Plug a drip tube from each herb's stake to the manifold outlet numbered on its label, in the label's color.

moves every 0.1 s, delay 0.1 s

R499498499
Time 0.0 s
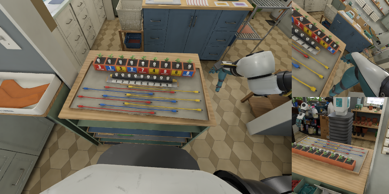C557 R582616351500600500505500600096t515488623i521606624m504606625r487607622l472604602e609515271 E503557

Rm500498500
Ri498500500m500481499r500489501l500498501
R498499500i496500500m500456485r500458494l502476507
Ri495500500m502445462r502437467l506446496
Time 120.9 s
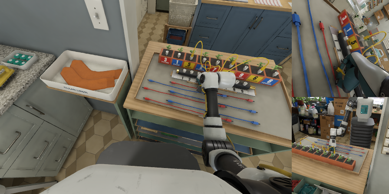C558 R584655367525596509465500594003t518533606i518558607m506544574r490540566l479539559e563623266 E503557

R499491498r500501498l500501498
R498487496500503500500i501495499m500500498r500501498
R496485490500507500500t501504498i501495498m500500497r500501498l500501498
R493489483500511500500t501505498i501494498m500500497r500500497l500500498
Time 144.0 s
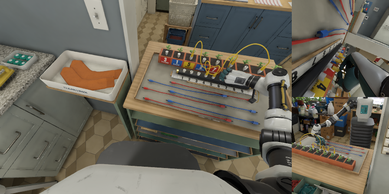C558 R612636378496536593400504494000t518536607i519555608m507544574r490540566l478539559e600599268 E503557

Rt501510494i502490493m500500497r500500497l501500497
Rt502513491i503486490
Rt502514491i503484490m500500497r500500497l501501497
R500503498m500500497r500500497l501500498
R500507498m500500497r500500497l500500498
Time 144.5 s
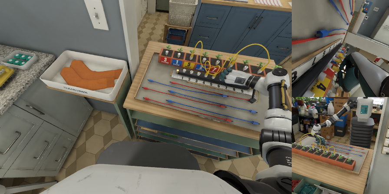C558 R612636378496536593400504494000t517537606i519555608m507544570r490540562l479540556e600599268 E503557

R500510497m500500497r500500497l500500498
R500514497t503514492m500500497r500500497l500500498
R502518498
R502521498t503514492m500500497r500501498l500501498
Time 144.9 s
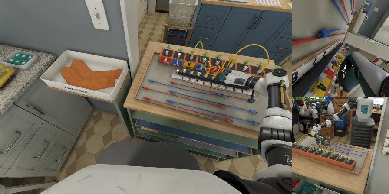C558 R613636379496534594400504494000t517538605i519555608m507544566r491540559l479540553e600599271 E503557

R502522497
hold
R501517497m500501498r499501499l500501499
R500513497
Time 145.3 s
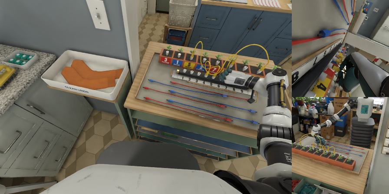C558 R614637380496534594400504494000t517538605i519555608m507544564r491541557l479541552e600598274 E503557

R500509497
R500507497r500502499
R499506498
hold
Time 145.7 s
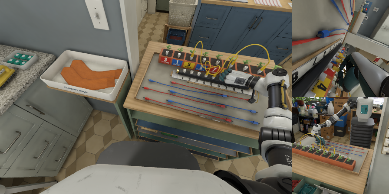C558 R613636379496535593400504494000t517538606i519555609m507545562r490542556l478541551e600599270 E503557

hold
R500509497
R500513497
R500516497
R501518497
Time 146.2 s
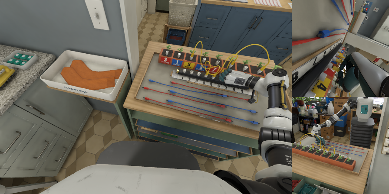C558 R613636379496535594400504494000t517538606i519555609m507545562r490543556l478541551e600599270 E503557

R501520497
R501521497
hold
hold
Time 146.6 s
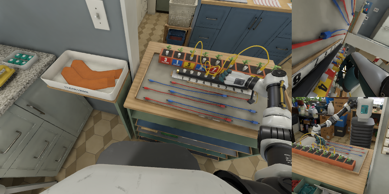C558 R614637379496534594400504494000t517538606i519555608m507545562r490543556l478541551e600599272 E503557

hold
hold
hold
R500513499
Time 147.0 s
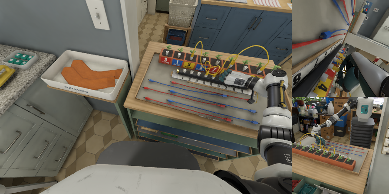C558 R614637379496534594400504494000t517538606i519555608m507545562r490543556l478541551e600599273 E503557

R500508499
R499505499
R499502499
R499501499
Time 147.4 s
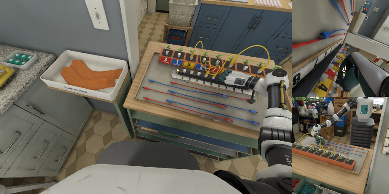C558 R613637378496536593400504494000t517538606i519555608m507545562r490543556l478541551e600599270 E503557

hold
hold
R499499499t502512493i503486491m500500501
R499498499t501504497i501495495m500499505r500498503l500499501
Rt500495500i499506499m500498508r500499505l501498506
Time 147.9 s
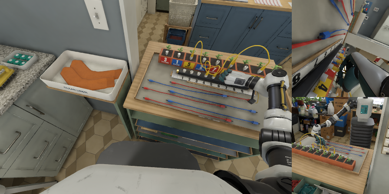C558 R613637378496536593400504494000t517538606i519555609m507545563r490543556l478541551e600599269 E503557

R499497498t500491502i499510499m499499506r500498506l500498505
R499496492t500489503i499511500
R498494485t500494501m500500502r500500502l500500502
R497492476498502502500t500499499i500502500m500500505r500500502
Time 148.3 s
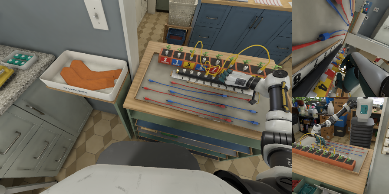C558 R613637376496536593400504494008t517530607i518563607m506543570r490541562l478539556e600600266 E503557

R493490471496505505500m500500504r500500502l501500502
R484490473492510511500r500500502
R474490479488514516500r500500502l500500502
R468493489486516518500
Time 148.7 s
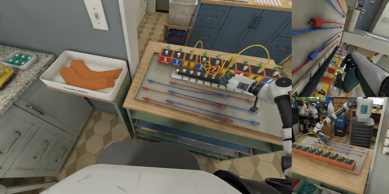C558 R608634365502545589400492506011t517529606i518566607m506543574r490541565l479539558e607599249 E503557

R466496499485516519500l500500501
R468497505486516519500
R470497507486516519500
R471498506486517519500
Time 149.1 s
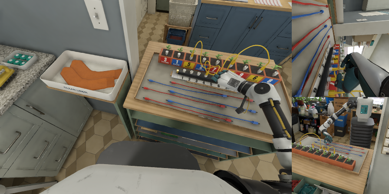C558 R595633364507564576410470533010t517529606i518566607m506543574r490541566l478539560e606602242 E503557

R472498506485517519500
R473498506485517519500
R474499506486517518500
R474500506486517518500
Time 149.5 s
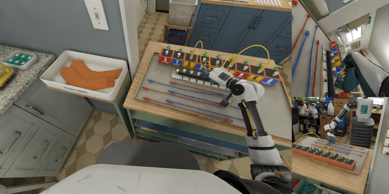C558 R584633366503581558433458561010t517529606i518566607m506543574r490541566l478539560e594614245 E503557

R474501506485517518500
R474502505485516518500
R474502505486516518500
R474503505486517518500
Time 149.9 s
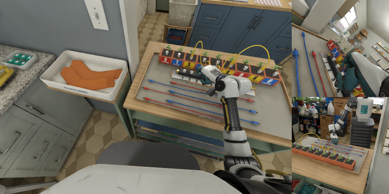C558 R572635368491591540462460584010t517529606i518566607m506543574r490541566l478539560e579622252 E503557

R473504505485517518500
R473504506486516518500
R472505506486516518500
R470506506485516518500
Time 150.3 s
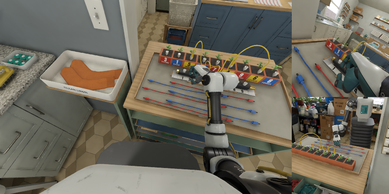C558 R562637369476594525491472595010t517529606i518566607m506543574r490541566l478539560e563625260 E503557

R469507506486516518500
R468510506487516517500
R470514505488514515500
R479517503491510511500
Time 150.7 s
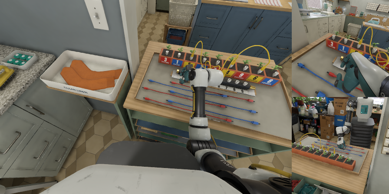C558 R546642372453587513522497597010t517529606i518566607m506543574r490541566l478539560e549626267 E503557

R491518501495505506500
R497511499
R499503499
hold
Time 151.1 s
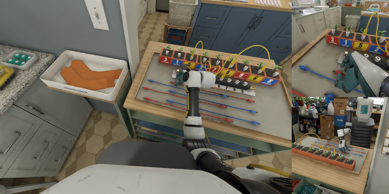C558 R542648372447584511529506596010t517529606i518566607m506543574r490541566l478539560e545625267 E503557

hold
R496504500501501500500
R495510500
R496512499
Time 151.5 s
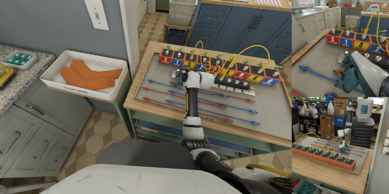C558 R541650373447584512530506595010t517529606i518566607m506543574r490541566l478539560e544626267 E503557

R498509499501500500500
R498507499
R499505499
R499502499
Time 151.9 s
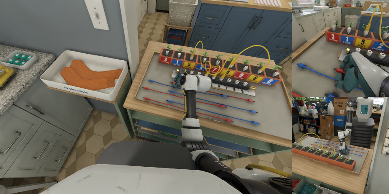C558 R541654373447584512530505595010t517529606i518566607m506543574r490541566l478539560e543626266 E503557

hold
hold
Rt500505500i500495500
hold
Ri500495500
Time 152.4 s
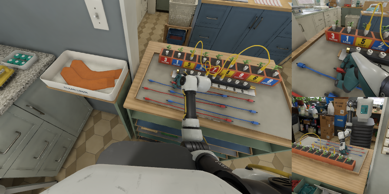C558 R541655373447584512530505595007t517531606i518563608m506543574r490541566l478539560e543626266 E503557

Ri500495500
Ri500495500
Rt500497500i500499500
Rt501501499i501497498l501500499
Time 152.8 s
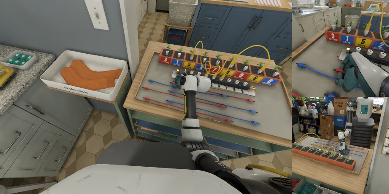C558 R541655373447584512530505595003t517533606i518559608m506543574r490541566l478539560e543626266 E503557

Rt501505498i501494497m500500497r500500497l501500497
Rt501507497i501493497
Rt500506498i501494498m500500497r500500497
R499496499t500503498i501497498m500500497r500500497l501500498
